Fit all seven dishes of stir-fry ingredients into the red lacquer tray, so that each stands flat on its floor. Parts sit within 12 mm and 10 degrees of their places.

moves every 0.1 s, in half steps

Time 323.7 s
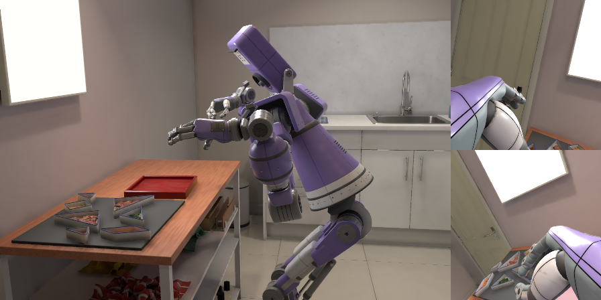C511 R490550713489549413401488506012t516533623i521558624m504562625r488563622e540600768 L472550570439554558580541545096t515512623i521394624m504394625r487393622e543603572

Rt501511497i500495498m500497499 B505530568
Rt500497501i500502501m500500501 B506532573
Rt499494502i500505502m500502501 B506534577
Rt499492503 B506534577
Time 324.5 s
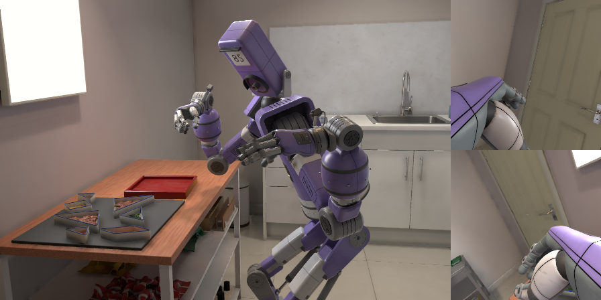C511 R467550639531549419410488458016t515531625i521562625m504563625r488563622e487600714 L518550504419554523549540577096t515512623i521394624m504394625r487393622e578603540

B506534578
B505532572
B505530567
B505527562
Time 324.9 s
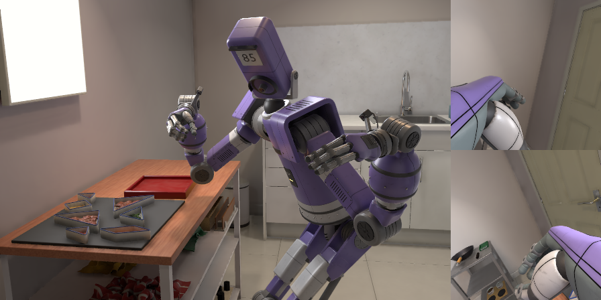C511 R469550602549549428422488439016t515531625i521562625m504563625r488563622e472600680 L550550482416554504530540586096t515512623i521394624m504394625r487393622e600603532

B505525556
B504522550
B504519543
B503515535
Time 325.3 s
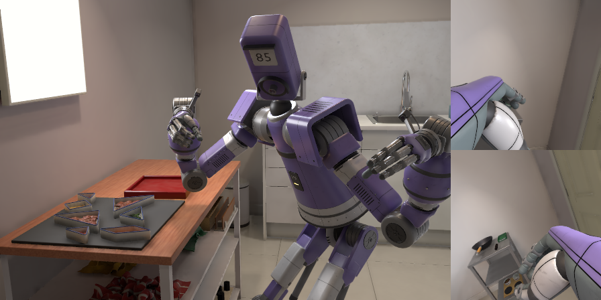C511 R476550578560549436432488427016t515531625i521562625m504563625r488563622e466600656 L574550472416554491516540590096t515512623i521394624m504394625r487393622e615603529

B503512527
B502508518
B501504509
hold
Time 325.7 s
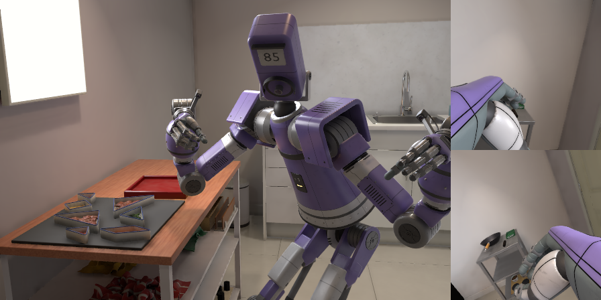C511 R479550569563549440437488424016t515531625i521562625m504563625r488563622e465600646 L584550469417554486511540591096t515512623i521394624m504394625r487393622e622603528

hold
hold
hold
hold
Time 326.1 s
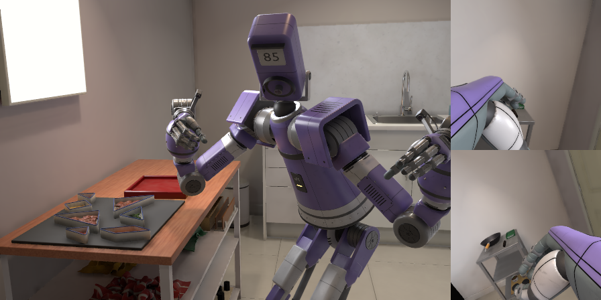C511 R479550569563549440437488424016t515531625i521562625m504563625r488563622e465600646 L584550470417554486511541591096t515512623i521394624m504394625r487393622e622603528

hold
R504498500500498498500
R512496499499494494500
R520496500501490492500e496496504
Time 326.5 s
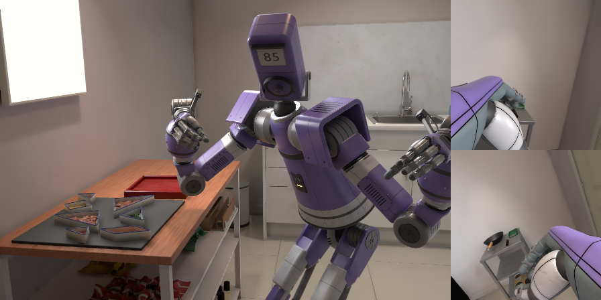C511 R480549569565547441438489422016t515531625i521562625m504563625r488563622e465600645 L584550470417554486511541591096t515512623i521394624m504394625r487393622e622603528

R528494499501486488500e493492509
R534490501500482484500e493492507
R540486502502478478500e492490505
R545482505503474474500e492488505
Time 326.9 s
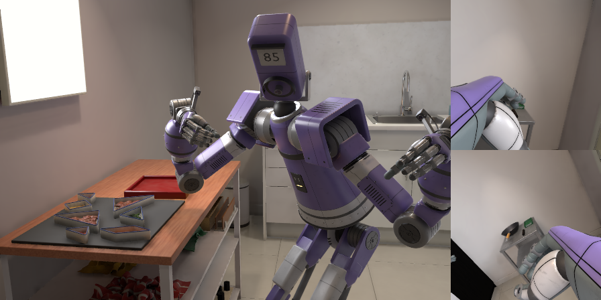C511 R489546570580537453450499413016t515531625i521562625m504563625r488563622e463598647 L584550470417554486511541591096t515512623i521394624m504394625r487393622e622603528

R549480509505472471500e490488505
R552476513509470467500e488486505
R552470519512468459500e489484507
R548464521513466454500e489484509
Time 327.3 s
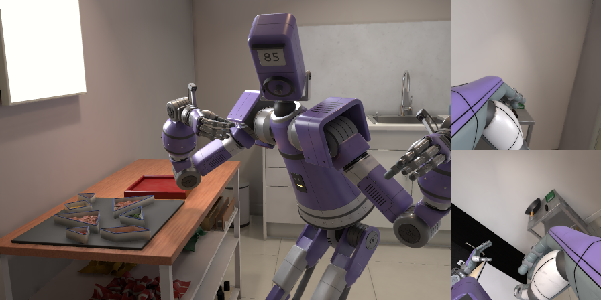C511 R502539574596515476474516405016t515531625i521562625m504563625r488563622e461594648 L584550470417554486511541591096t515512623i521394624m504394625r487393622e622603528

R543458524517466450500e489484509
R535452527523466445500e489482511
R527444525528464439500e489480511
R512438523533466434500e489478513
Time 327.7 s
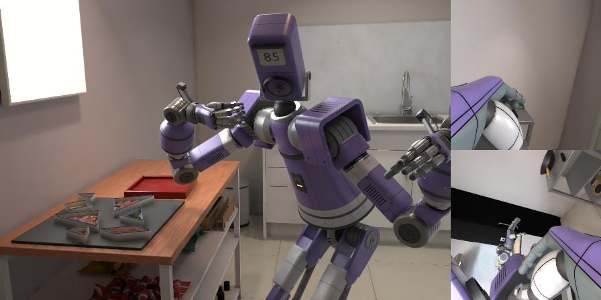C511 R509526581596474501511537408016t515531625i521562625m504563625r488563622e458590650 L584550470417554486511541591096t515512623i521394624m504394625r487393622e622603528

R498436516537466434500e489478513
R483434508541466429500e489478513
R467436495547470427500e489478515
R450438485552470422500e489476515
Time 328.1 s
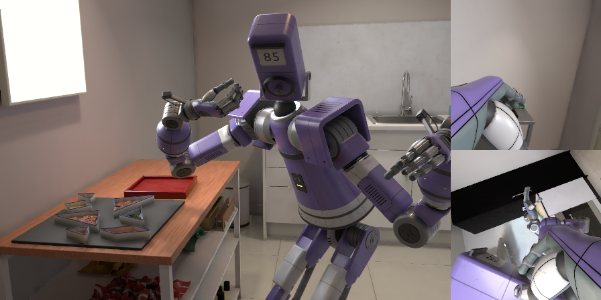C511 R502510581567426504555547431016t515531625i521562625m504563625r488563622e456585653 L584550470417554486511541591096t515512623i521394624m504394625r487393622e622603528

R437446472554470422500e490476517
R421456458558470420500e492476517
R412474449560472419500e494476517
R403492440562474417500e494478521
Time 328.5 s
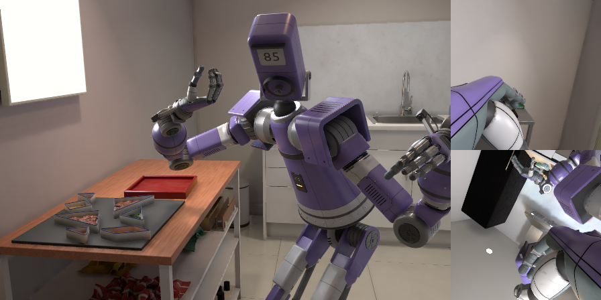C511 R482501570515405473590524464016t515531625i521562625m504563625r488563622e454579657 L584550470417554486511541591096t515512623i521394624m504394625r487393622e622603528

R399510434562476417500e494478521
R392532431563478413500e496476521
R395552432560482415500e496474522
R393572437558488418500e498476520
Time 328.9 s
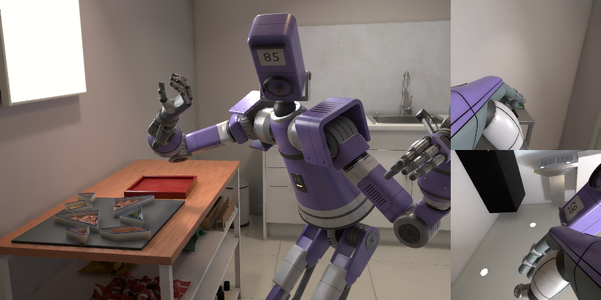C511 R457511553467435432594474479016t515531625i521562625m504563625r488563622e453574661 L584550470417554486511541591096t515512623i521394624m504394625r487393622e622603528

R390592443558498424500e498476522
R385614454563510429500e498470524
R382630470566518439500e499466526
R391638495565520449500e501466528
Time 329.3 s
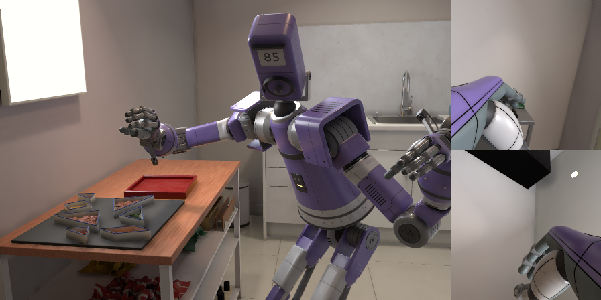C511 R430540544442496419570446452016t515531625i521562625m504563625r488563622e452567666 L584550470417554486511541591096t515512623i521394624m504394625r487393622e622603528

R399644518565520451500e505466530
R418638541564518455500e505470528
R437626555558514458500e507474527
R454614565552510456500e506474523
